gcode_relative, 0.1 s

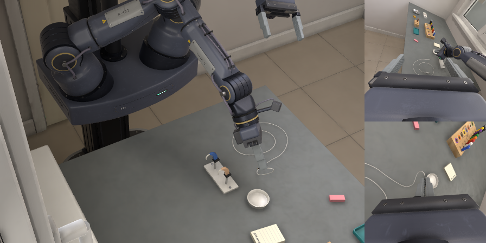R 598 125 76, 65 2 -76, 62 -59 51, 3. L 368 353 274, 85 -33 -42, -20 -93 32, 110. Camera 1248 -589 1208, -57 39 -72, 54 84 3

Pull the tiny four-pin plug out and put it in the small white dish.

T1 G91 G1 X11.2 Y-10.5 Z-8.9 A-0.1 B0.2 C-2.4 S4.3
